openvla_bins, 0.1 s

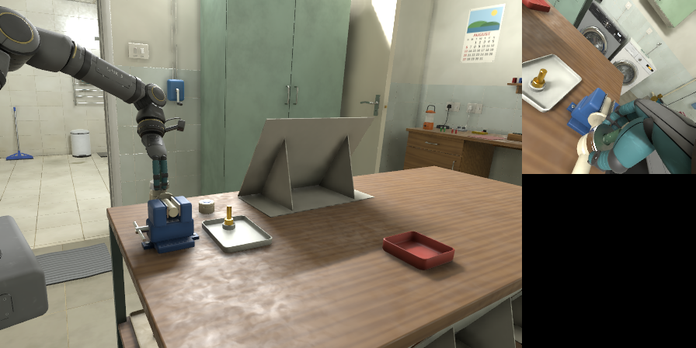R -241 21 822, -4 97 25, 32 25 -91, 36, tips 13 14 104, 21 62 105, 4 62 105. Base. Camera 350, 4 -97 -25

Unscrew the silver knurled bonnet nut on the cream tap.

128 128 128 129 88 117 66 128 128 128 128 128 128 128 128 128 128 128 128
